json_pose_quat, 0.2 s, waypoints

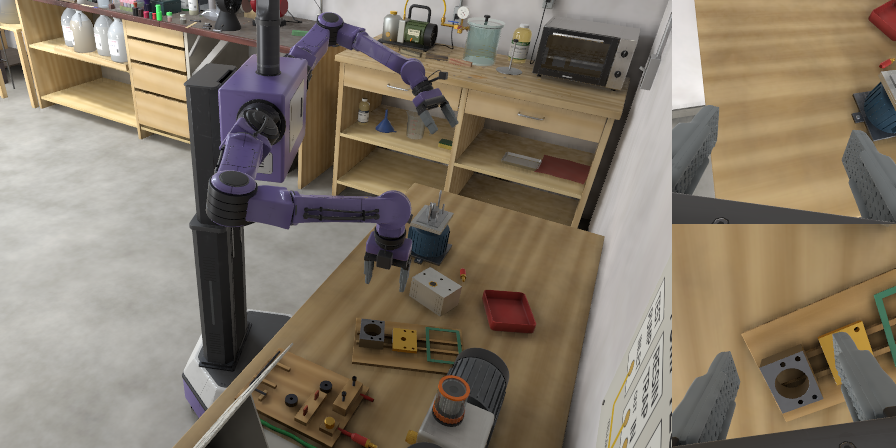R 423 -400 139, 3 12 -99, 98 -20 1, 72. L 561 281 272, 57 -51 -64, -66 -75 0, 94. Base. Camera 393 -1442 934, -8 84 -53, 99 13 6
{"right": {"position": [0.423, -0.400, 0.139], "rotation": [0.034, -0.772, -0.633, -0.050], "gripper": 0.072}, "left": {"position": [0.561, 0.281, 0.272], "rotation": [0.150, 0.849, -0.318, 0.395], "gripper": 0.094}, "base": [0.000, 0.000, 0.000]}

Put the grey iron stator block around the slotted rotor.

{"right": {"position": [0.407, -0.453, 0.115], "rotation": [0.008, -0.715, -0.699, -0.002]}}
